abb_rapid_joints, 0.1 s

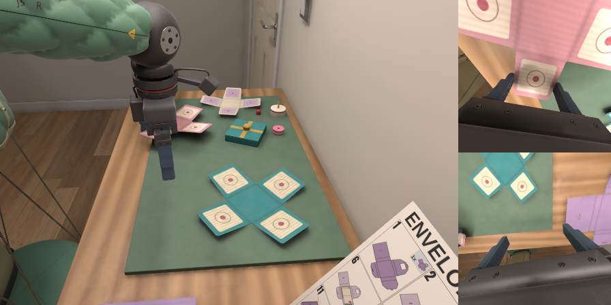R joints -26 124 24 121 114 -70 41, 627 -394 247, 0 0 -100, 0 -100 0, 110. L joints 81 34 -90 121 -93 84 -43, 591 -5 57, -9 -11 -99, 78 -63 0, 79. Torso joints 616. Base. Camera 641 -875 586, 17 79 -59, 98 -21 0
T_ROB_R: MoveAbsJ [-25.6,124.5,23.9,121.0,114.2,-69.6,41.5], vmax, fine, tool0;
T_ROB_R: g_MoveTo 110.0;
T_ROB_L: MoveAbsJ [81.5,34.2,-89.7,120.7,-93.4,83.8,-42.7], vmax, fine, tool0;
T_ROB_L: g_MoveTo 78.8;
Set_torso [616.1];
Set_base [0.0,0.0,0.0];

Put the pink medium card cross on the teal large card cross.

T_ROB_L: MoveAbsJ [83.9,34.2,-88.0,121.2,-90.0,85.4,-42.2], vmax, fine, tool0;
T_ROB_L: g_MoveTo 74.9;
Set_base [0.1,-0.1,0.0];
